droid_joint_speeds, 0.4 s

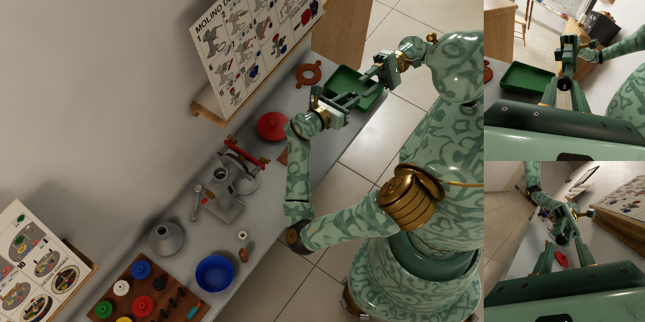R joints 3 40 -13 122 -72 57 -156, 380 -106 942, 19 98 7, 47 -15 87, 41. L joints 44 28 -50 111 -96 65 -58, 392 -51 940, -19 -95 -26, -96 13 23, 26. Torso joints 269. Base. Camera -8 819 2315, 34 -34 -88, -79 -62 -7

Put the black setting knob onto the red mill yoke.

[0.04, -0.04, -0.05, -0.01, -0.03, -0.03, 0.01, 0.63, -0.18, -0.06, 0.16, -0.10, 0.35, 0.01, -0.48, 1.00, 0.000, 0.000, 0.000, 0.000]
